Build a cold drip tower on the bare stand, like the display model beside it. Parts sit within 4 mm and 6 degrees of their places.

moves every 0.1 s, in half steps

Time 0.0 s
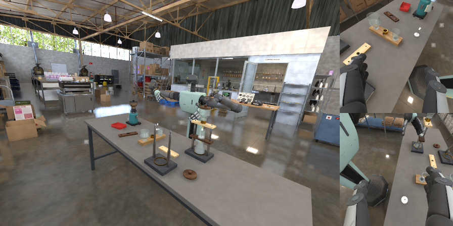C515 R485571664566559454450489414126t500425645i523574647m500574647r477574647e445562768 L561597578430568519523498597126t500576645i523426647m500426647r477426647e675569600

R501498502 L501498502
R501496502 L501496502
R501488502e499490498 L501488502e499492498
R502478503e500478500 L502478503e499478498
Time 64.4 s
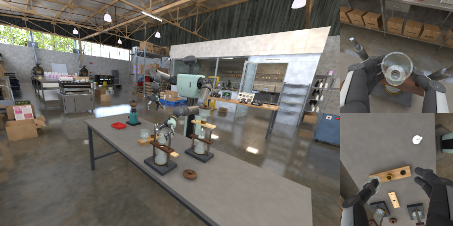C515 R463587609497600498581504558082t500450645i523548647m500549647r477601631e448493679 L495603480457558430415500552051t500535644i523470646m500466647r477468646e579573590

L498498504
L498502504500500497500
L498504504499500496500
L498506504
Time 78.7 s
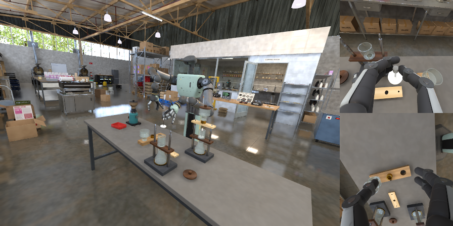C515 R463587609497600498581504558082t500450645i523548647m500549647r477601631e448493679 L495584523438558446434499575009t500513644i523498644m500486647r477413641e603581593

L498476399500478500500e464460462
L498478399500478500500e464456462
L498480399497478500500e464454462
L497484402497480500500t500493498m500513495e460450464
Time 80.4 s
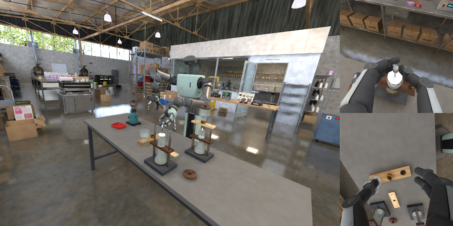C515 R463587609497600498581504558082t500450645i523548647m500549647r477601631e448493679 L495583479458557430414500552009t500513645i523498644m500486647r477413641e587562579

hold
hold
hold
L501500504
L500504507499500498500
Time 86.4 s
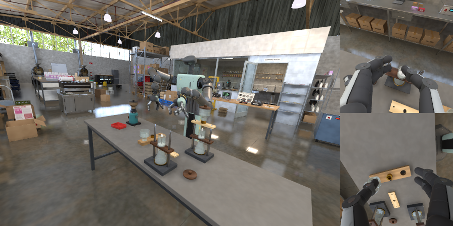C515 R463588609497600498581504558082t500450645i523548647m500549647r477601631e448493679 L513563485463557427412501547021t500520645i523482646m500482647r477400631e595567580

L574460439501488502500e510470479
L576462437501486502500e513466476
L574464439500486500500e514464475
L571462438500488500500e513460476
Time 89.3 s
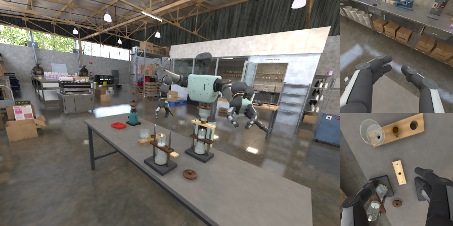C515 R491587541497600498581504558082t500450645i523548647m500549647r477601631e476493611 L579545384479558421403500526021t500520645i523482646m500482647r477400631e630546501

B529560500
B528557500
B527553500
B524548500
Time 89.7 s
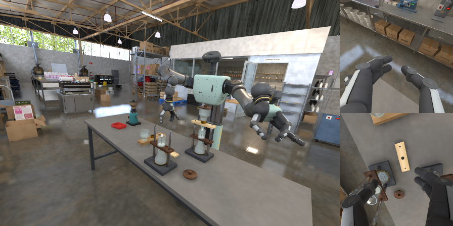C515 R502587515496600498581504558082t500450645i523548647m500549647r477601631e486493585 L590545357479558421403500526021t500520645i523482646m500482647r477400631e641546475

B522543500
B519537500
B515529500
B512523500
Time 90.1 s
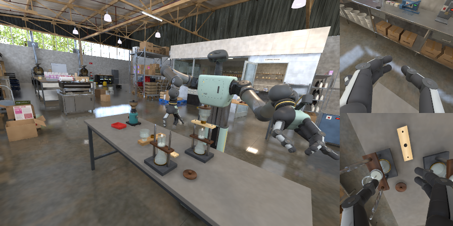C515 R509588497496600498581504558082t500450645i523548647m500549647r477601631e493493568 L597545340479558421404500526021t500520645i523482646m500482647r477400631e648546458

B508516500
B504509500
hold
hold
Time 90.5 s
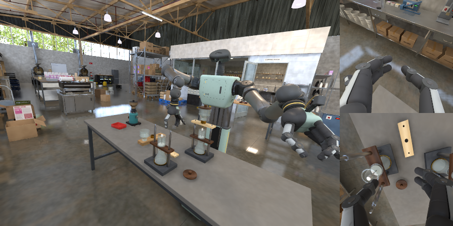C515 R511587493496600498581504558082t500450645i523548647m500549647r477601631e495493563 L599545336479558421404500526021t500520645i523482646m500482647r477400631e650546453

hold
hold
hold
hold
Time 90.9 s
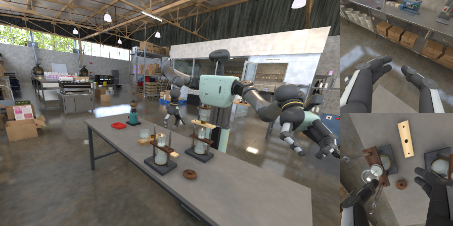C515 R511587493497600498581504558082t500450645i523548647m500549647r477601631e495493563 L598545336479558421403500526021t500520645i523482646m500482647r477400631e650546453

hold
hold
hold
hold
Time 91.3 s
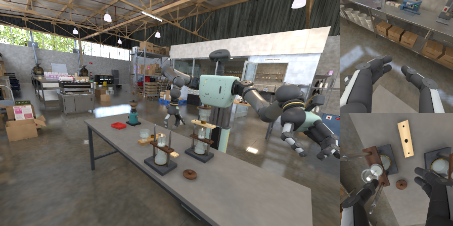C515 R511587493497600498581504558082t500450645i523548647m500549647r477601631e495493563 L598545336479558421403500526021t500520645i523482646m500482647r477400631e650546453

R500512510t500501500i500499500m500499500
R500528517500498500500
R501548529500496500500
R500562539502496499500 L501496504
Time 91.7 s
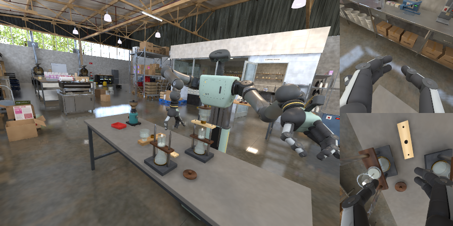C515 R511594496496600498581504559081t500450645i523548647m500549647r477601631e493496564 L598545336479558421403500526021t500520645i523482646m500482647r477400631e650546453

R498576546500496497500
R499582547499494498500
R498586550500494500500
R500586549502494499500e486546512
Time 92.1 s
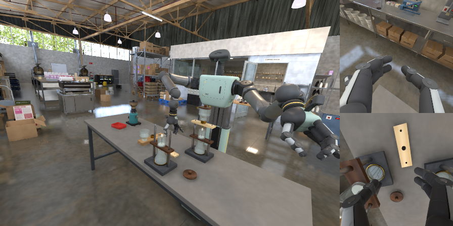C515 R510611505497600498578503562081t500450645i523548647m500548647r477601631e489506568 L598545336479558421404500526021t500520645i523482646m500482647r477400631e650546453

R499588552500494497500e489548512
R498586553500494497500e489546515
R494582558500492497500e486548522
R492578559500490497500
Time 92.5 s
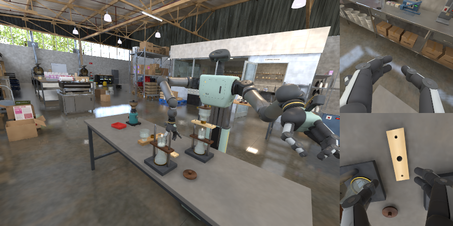C515 R510631516499600500575501566081t500450645i523548647m500548647r477601631e486516572 L599545336479558421403500526021t500520645i523482646m500482647r477400631e650546453

R494574551502492499500e489560530
R495568535500494500500e495558521
R498554521e502544506
R500534507
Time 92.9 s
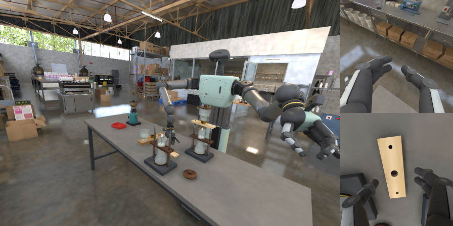C515 R508646524500600500572500570081t500450645i523548647m500548647r477601631e484527577 L598545336479558421403500526021t500520645i523482646m500482647r477400631e650546453

R501516502
hold
hold
hold
R500498503
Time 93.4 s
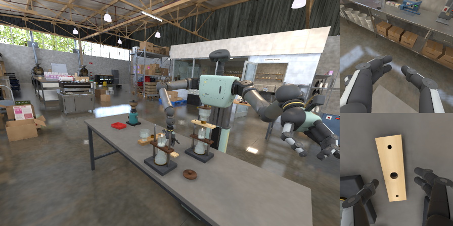C515 R508648524500600500572500570081t500450645i523548647m500548647r477601631e485529577 L599545336479558421403500526021t500520645i523482646m500482647r477400631e650546453

hold
R498498504
hold
hold
hold
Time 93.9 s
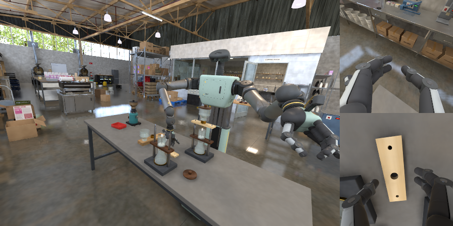C515 R508648524500600500572500570081t500450645i523548647m500548647r477601631e485529577 L599545336479558421403500526021t500520645i523482646m500482647r477400631e650546453

R500508503t500503500i500496500m500497500r500502498
R500520500t500502500i500498500m500498500
R500528500t500511500i500491500m500492500r500499500
R498530501t500501500i500498500m500498500r500502498
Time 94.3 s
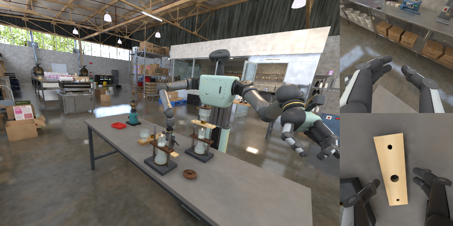C515 R508652524500600500572500570075t500453645i523545647m500546647r477600632e486531576 L599545336479558421403500526021t500520645i523482646m500482647r477400631e650546453

R500528503499500498500t500503500i500495500m500496500
R500520503t500504500i500495500m500495500
R501510504t500508500i500491500m500491500
R501502502500500500500t500511500i500489500m500489500
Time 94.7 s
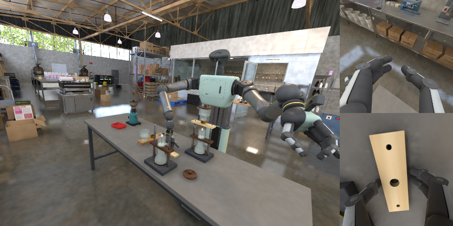C515 R508656524501600500572500570064t500458645i523538647m500539647r477600632e486534576 L599545336479558421403500526021t500520645i523482646m500482647r477400631e650546453

Rt500511500i500495500m500495500
Rt500505500i500495500m500495500
Rt500506499i500495499m500495499r500502498
Rt500515496i500487497m500487497r500499500
Rt500525493i500480495m500480495r500496503
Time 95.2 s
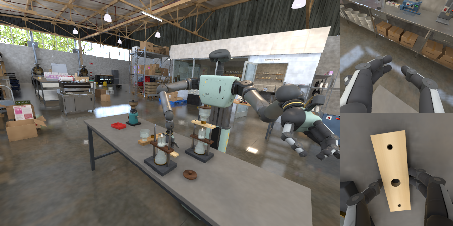C515 R508656524500600500572500570054t500462645i523532646m500534647r477599633e486534575 L599545336479558421403500526021t500520645i523482646m500482647r477400631e650546453

Rt500527493i500480495m500479495r500495504
Rt500527493i500479495m500478495r500496503
Rr500497502
R500496503r500498501
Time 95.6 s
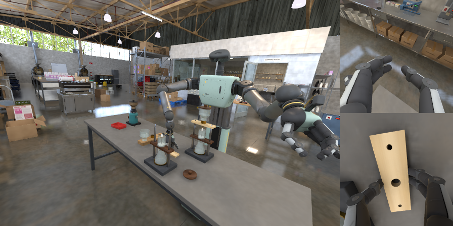C515 R508656524501600500572500570052t500463645i523531646m500533646r477590639e486534575 L599545336479558421403500526021t500520645i523482646m500482647r477400631e650546453

R500482503m500479495r500499500
R499462498
R501438487
R502416474
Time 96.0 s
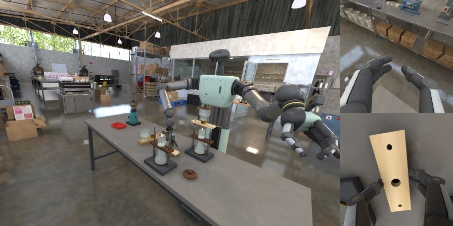C515 R508649523501600500572500570052t500463645i523531646m500533646r477585643e485530576 L598545336479558421403500526021t500520645i523482646m500482647r477400631e650546453

R503404462e502442479
R501402453
R503402449
R502402450
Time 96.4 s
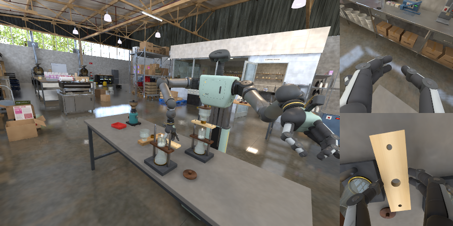C515 R508631514501600500572500570052t500463645i523531646m500533646r477584643e486517572 L599545336479558421403500526021t500520645i523482646m500482647r477400631e650546453

R502402450
R503402452t500525493i500480495r500504497
R505402451500502500500
R502402450e531444464
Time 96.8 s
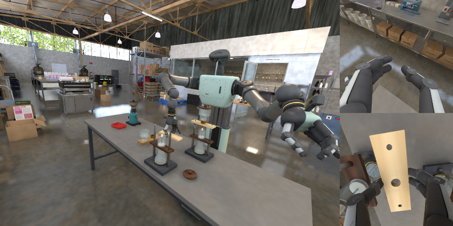C515 R510607502501600500572499569052t500463645i523531646m500533646r477584643e490506567 L599545336479558421403500526021t500520645i523482646m500482647r477400631e650546453

R502400450e536432465
R502400450e544430462
R500406451e550432463
R491412452e555440459
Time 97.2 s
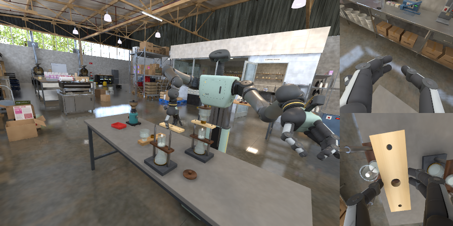C515 R510585490501600500572499569052t500463645i523531646m500533646r477583643e498491560 L599545336479558421403500526021t500520645i523482646m500482647r477400631e650546453

R464432452500502500500e550464460
R441456454
R434484461
R442504472
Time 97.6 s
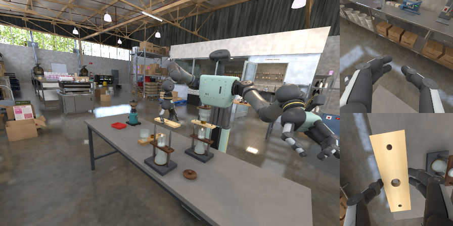C515 R502575480501600500573499568052t500463645i523531646m500533646r477583643e507487553 L599545336479558421403500526021t500520645i523482646m500482647r477400631e650546453

R463518485
R483526497
R496518505
R499504506
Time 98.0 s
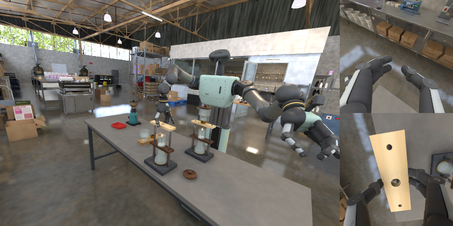C515 R494579477501600500573499568052t500463645i523531646m500533646r477583643e509491550 L598545336479558421403500526021t500520645i523482646m500482647r477400631e650546453

hold
hold
hold
hold
R502498506
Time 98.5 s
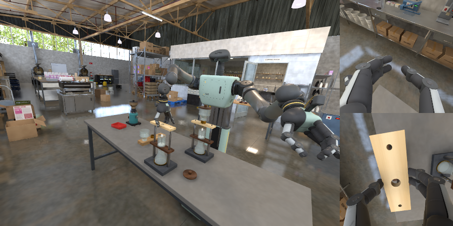C515 R494580477501600500573499568052t500463645i523531646m500533646r477583643e509491550 L599545336479558421403500526021t500520645i523482646m500482647r477400631e650546453

R503498508
R502498506
hold
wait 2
R501500504498502501500
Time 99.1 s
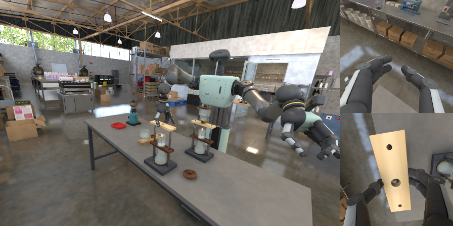C515 R495580477501600500573499568052t500463645i523531646m500533646r477583643e508491550 L599545336479558421403500526021t500520645i523482646m500482647r477400631e650546453

hold
R500504507
R502508506
R501510504
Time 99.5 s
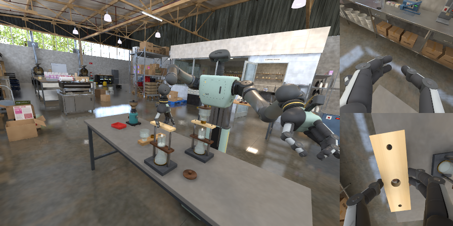C515 R495581477500600500574500568052t500463645i523531646m500533646r477583643e507491550 L599545336479558421403500526021t500520645i523482646m500482647r477400631e650546453

R501510504
R501510504
R501508504
R501508504
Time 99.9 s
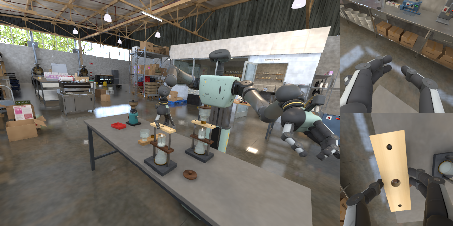C515 R495583477500600500574500568052t500463645i523531646m500533646r477583643e507493550 L599545336479558421403500526021t500520645i523482646m500482647r477400631e650546453

R502510506
R502510506
R501510504
R501510504
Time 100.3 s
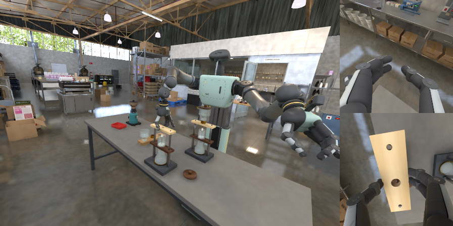C515 R495586477500600500574500568052t500463645i523531646m500533646r477583643e507494550 L599545336479558421403500526021t500520645i523482646m500482647r477400631e650546453

R501508504
R501504504
hold
hold
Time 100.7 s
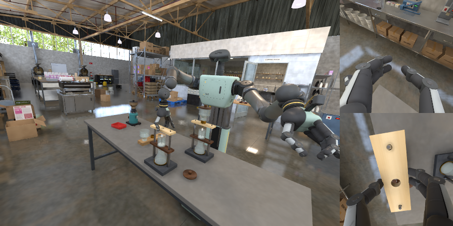C515 R495587477500600499574500568052t500463645i523531646m500533646r477583643e507495550 L599545336479558421403500526021t500520645i523482646m500482647r477400631e650546453

hold
Rt500513498i500490498m500489498r500503498
R501500504t500499500i500499500m500499500r500501500
Ri500501500m500501500
hold
Rt500501500i500501500m500501500
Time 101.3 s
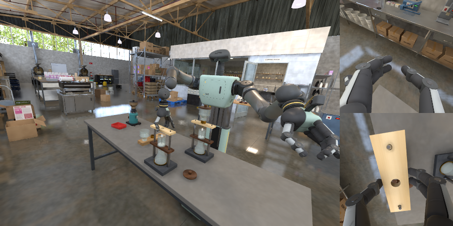C515 R495587477500600500574500568056t500461645i523533646m500535646r477584643e507495550 L599545336479558421403500526021t500520645i523482646m500482647r477400631e650546453

Rt500499500i500501500m500502500
Rt500496500i500507500m500506500r500504497
R501496504t500491500i500512500m500510500r500511493 L505496504
R501492504t500490500i500512500m500510500r500514490 L517496500
R501486504t500494500r500513490 L533496494
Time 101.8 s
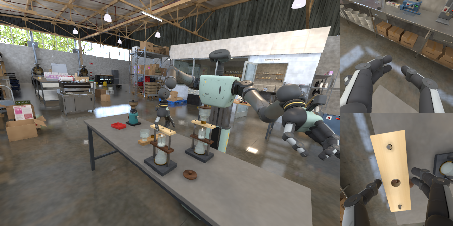C515 R495587477500600500574500568071t500455645i523543646m500543647r477592638e507495550 L600545336479558421404500526021t500520645i523482646m500482647r477400631e651546453

R501474504i500503500m500503500r500509493 L556498486
R497464507r500506495 L574498480
R492458513 L588498475
R480462524 L590496476
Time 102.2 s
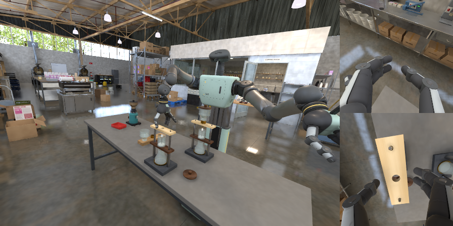C515 R494581477500600499574500568076t500453645i523546646m500546647r477602630e507491551 L612545331478558421404500526021t500520645i523482646m500482647r477400631e657544453

R462476536r500501499 L586494477e535470495
R450492547 L571496482
R446500552r500502498 L551496489
R446500552 L531498495
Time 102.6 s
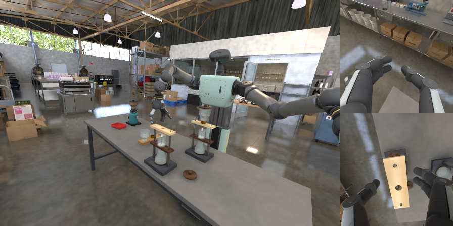C515 R484577486500600499574500568076t500453645i523546646m500546647r477601631e501488559 L631545325478558421404500527021t500520645i523482646m500482647r477400631e663539452

R447498549 L514496500
R449498550
R449498550
R453498548
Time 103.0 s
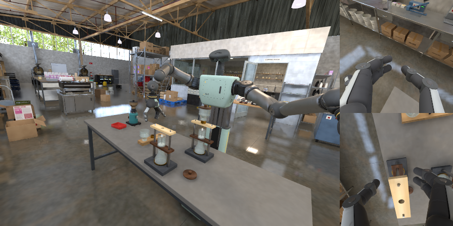C515 R473577496500600499574500568076t500453645i523546646m500546647r477601631e495487567 L633545325478558421404500526021t500520645i523482646m500482647r477400631e664539452

R463500538
R477500526e497498507
R488500514
hold
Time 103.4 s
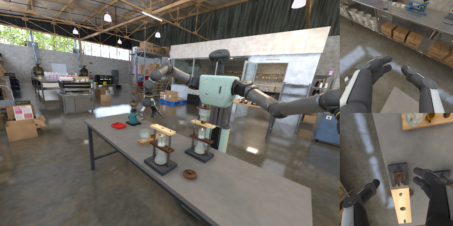C515 R467577502500600499574500568076t500453645i523546646m500546647r477601631e493487571 L633545325478558421404500526021t500520645i523482646m500482647r477400631e664539452

hold
hold
R501498504 B500499500
B498495500
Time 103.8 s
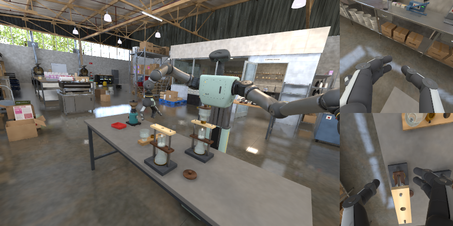C515 R467577501500600500574500568076t500453645i523546646m500546647r477601631e493487571 L633545325478558421404500526021t500520645i523482646m500482647r477400631e664539452

B496488500
B494481500
B492473500
B489466500
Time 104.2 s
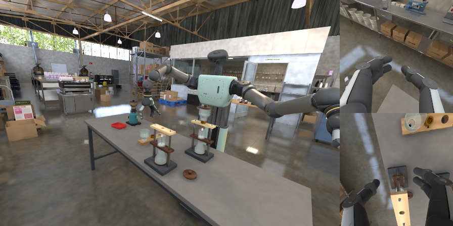C515 R463577508500600500574500568076t500453645i523546646m500546647r477601631e488486578 L629545331478558421404500526021t500520645i523482646m500482647r477400631e660539459

B487460500
B485455499
B484449499
B482444500
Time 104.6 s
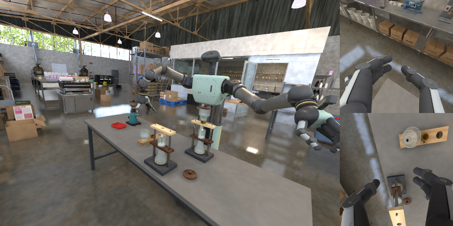C515 R452577526500600500574500568076t500453645i523546646m500546647r477601631e478486596 L617545349478558421404500527021t500520645i523482646m500482647r477400631e649539476

B481440500
B479437499
B479434499
B479433499
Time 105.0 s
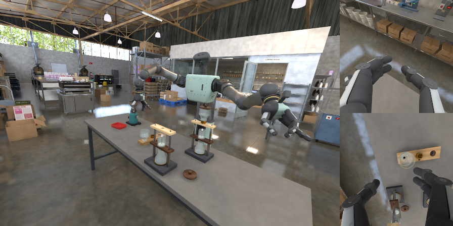C515 R438577548500600500574500567076t500453645i523546646m500546647r477601631e463487620 L604545371478558421404500527021t500520645i523482646m500482647r477400631e634539501

B478432499
B478433500
B479434500
B480436499
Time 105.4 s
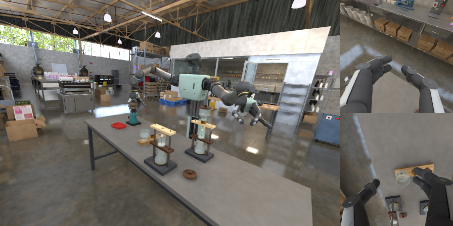C515 R420577578500600499574500567076t500453645i523546646m500546647r477601631e447487647 L586545401478558421404500527021t500520645i523482646m500482647r477400631e618539527

B480437499
B481441500
B482446500
B484450499
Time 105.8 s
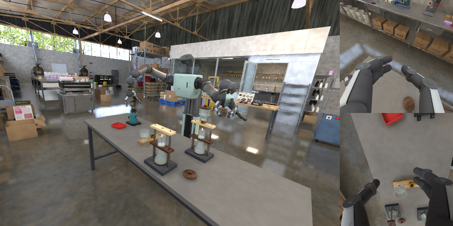C515 R406577602500600500574500567076t500453645i523546646m500546647r477601631e433487670 L571545424478558421404500527021t500520645i523482646m500482647r477400631e603539550

B486456499
B488462500
B490468500
B492475500
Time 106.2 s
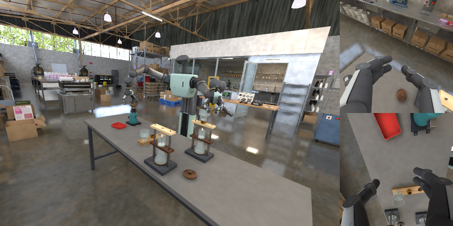C515 R397577616500600499574500567076t500453645i523546646m500546647r477601631e423487686 L562545438478558421404500527021t500520645i523482646m500482647r477400631e594539566

B494482500
B496489500
hold
hold
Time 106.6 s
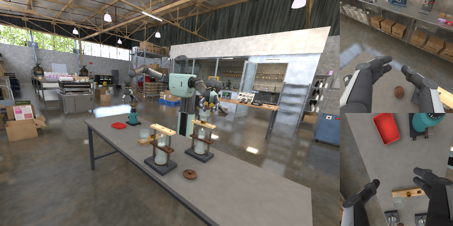C515 R393577623500600499574500567076t500453645i523546646m500546647r477601631e421487691 L558545445478558421404500527021t500520645i523482646m500482647r477400631e591539571

hold
hold
hold
hold
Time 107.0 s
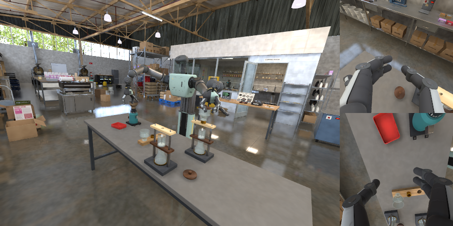C515 R394577621500600500574500567076t500453645i523546646m500546647r477601631e421487691 L559545444478558422404500527021t500520645i523482646m500482647r477400631e591539571

hold
hold
hold
hold
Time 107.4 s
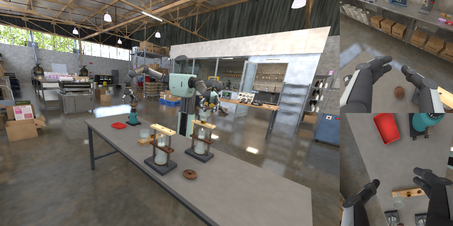C515 R394577622500600500574500567076t500453645i523546646m500546647r477601631e421487691 L559545444478558422404500527021t500520645i523482646m500482647r477400631e591539571

L489500515500502500500t500503500i500497500m500497500
L473504531500504500500t500506500i500493500m500494500
L453510548500508500500t500509500i500490500m500491500
L439514562500512500500t500511500i500489500m500489500
